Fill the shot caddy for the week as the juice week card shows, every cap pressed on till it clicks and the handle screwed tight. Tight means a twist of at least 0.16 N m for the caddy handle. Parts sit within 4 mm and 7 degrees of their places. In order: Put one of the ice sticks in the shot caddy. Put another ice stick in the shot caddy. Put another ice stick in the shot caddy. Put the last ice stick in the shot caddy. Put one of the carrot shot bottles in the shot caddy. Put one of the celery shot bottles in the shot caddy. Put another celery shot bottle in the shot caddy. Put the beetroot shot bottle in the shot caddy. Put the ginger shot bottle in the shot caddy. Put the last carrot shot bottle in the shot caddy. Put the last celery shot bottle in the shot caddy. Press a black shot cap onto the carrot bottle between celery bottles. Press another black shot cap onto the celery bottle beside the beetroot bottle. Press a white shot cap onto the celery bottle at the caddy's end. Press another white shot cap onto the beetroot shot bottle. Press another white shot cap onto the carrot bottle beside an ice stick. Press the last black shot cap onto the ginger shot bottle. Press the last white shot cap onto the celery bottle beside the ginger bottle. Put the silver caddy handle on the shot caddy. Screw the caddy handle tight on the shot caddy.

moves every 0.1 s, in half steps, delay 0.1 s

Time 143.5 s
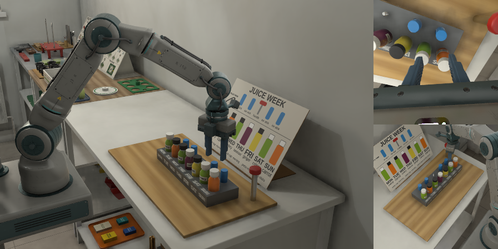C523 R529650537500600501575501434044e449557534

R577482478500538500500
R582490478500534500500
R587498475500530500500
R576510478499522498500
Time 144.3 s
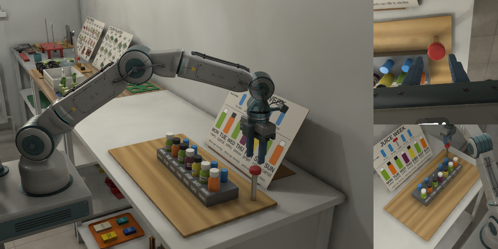C523 R554651530500600501550501413044e467576533

hold
hold
R500510500500500500512
R499524498
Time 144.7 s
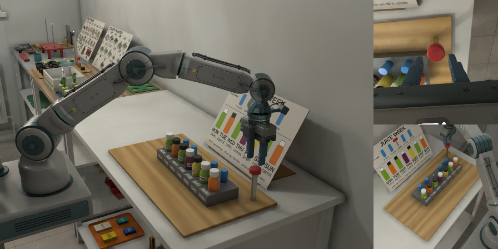C523 R554651530500600501549501413044e467576533

R499540498
R500546500
R502540499
R500530500
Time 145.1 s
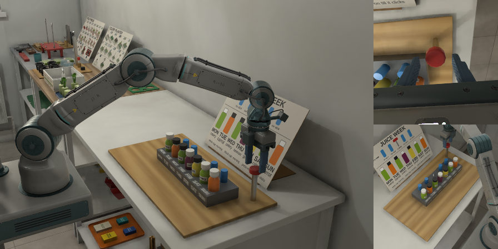C523 R554659530500600501549501413056e469579533

R500514500
R500504500
hold
hold
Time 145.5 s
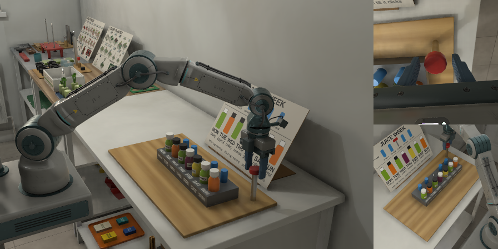C523 R554662530500600501549501413056e469579533

R500498500500500500460
R500498500500500500460
R500500500500500500460
R500500500500500500490
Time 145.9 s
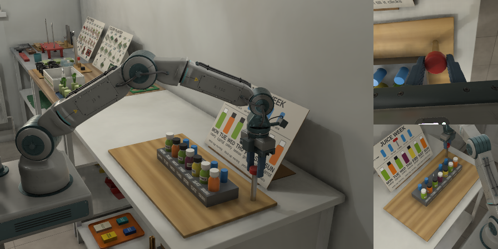C523 R555662530500600501549501413037e469579533

R500486500500500500490
R498460501500500500490
R490436511499498498500
R471424528499494498500
R458428544500484500500
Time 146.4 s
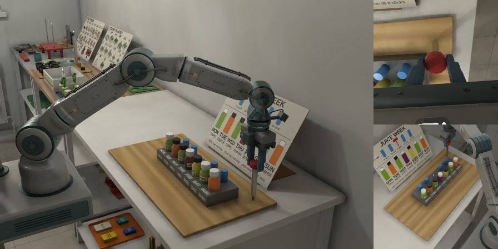C523 R554655530500600501550501413037e467576533

R450440552501472502500
R453458548501464502500
R458470544500462500500
R463476540500462500500
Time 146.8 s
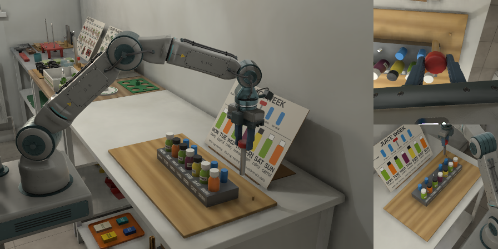C523 R545643540500600501564501423037e458565536

R466480537498462501500
R469482533498462501500
R469482533500464500500
R469484533501464502500
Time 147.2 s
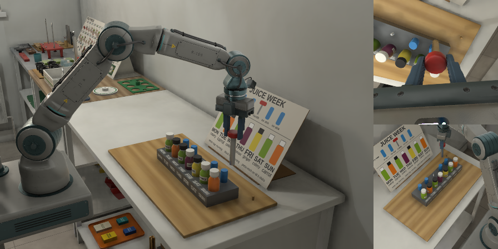C523 R538638548501600500582500443037e451560538

R469484533501462502500
R469486533500462500500
R467486534500462500500
R466488537500462500500
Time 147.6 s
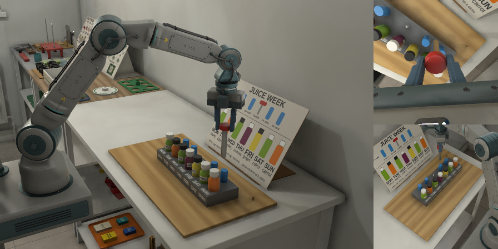C523 R530635555500600501596500470037e445554538

R463490540500462500500
R457494547500466500500
R448502555500468500500
R452514551500476500500
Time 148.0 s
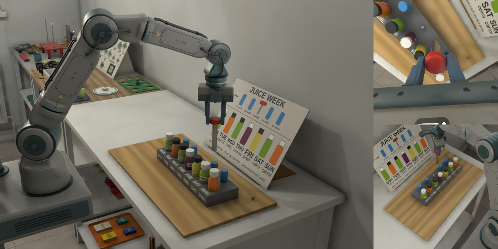C523 R522633564500600501600500496037e439551540

R469526533
R485526515501496502500
R496516506
hold
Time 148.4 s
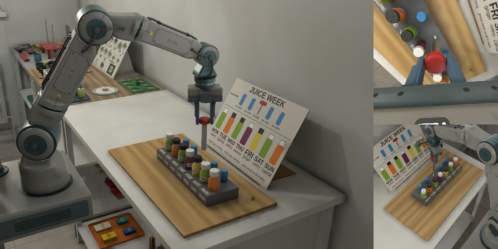C523 R516637570500600501600500504037e437550541

hold
hold
R502516499
R503532501
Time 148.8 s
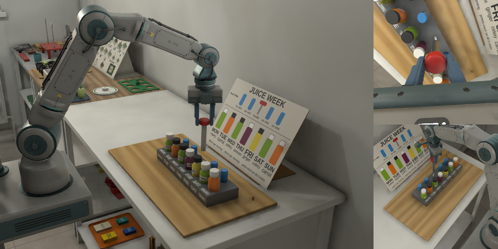C523 R516638571500600501600500505037e437550541

R503540501
R501536502499500498500
R499528498
R500520500
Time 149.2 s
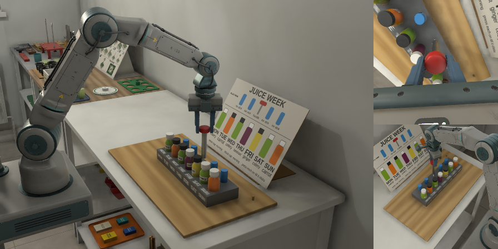C523 R517646571500600501600500505037e440552542

R500516500
R500514500
R500516500
R500516500
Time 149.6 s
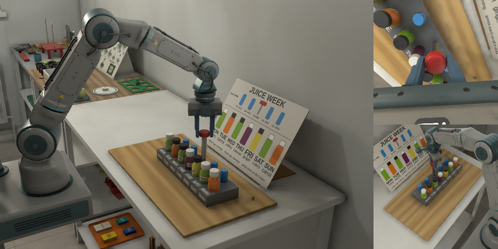C523 R517650571500600501600500505037e441553542

R500510500
hold
hold
R501506502500544500500
R501506502502588499500
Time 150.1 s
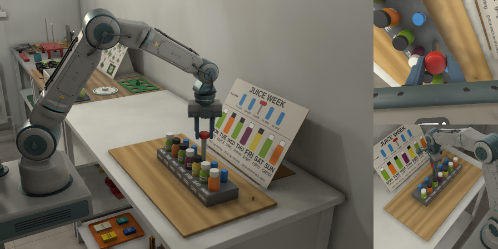C523 R516650571500600501600500505037e442553542

R501506502502612499500
R503504501502614499500
R503504501502614499500
R503504501502614499500
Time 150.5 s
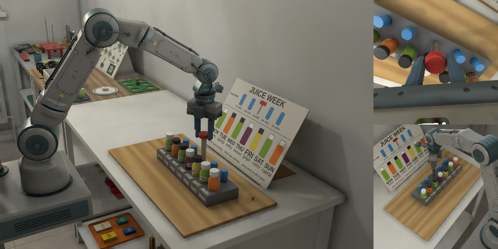C523 R516650571500600501574500432037e440552547

R503504501502614499500
R503504501503614501500
R503504501503614501500
R503504501503614501500
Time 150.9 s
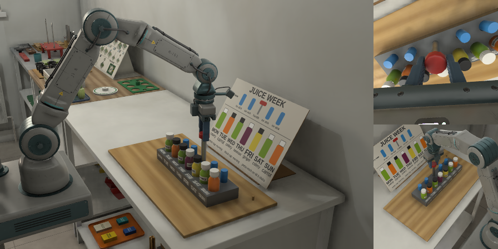C523 R516650571500600500513500401037e439552551

R503504501502614499500
R503502501504614498500
R503502501504614498500
R503502501502614499500
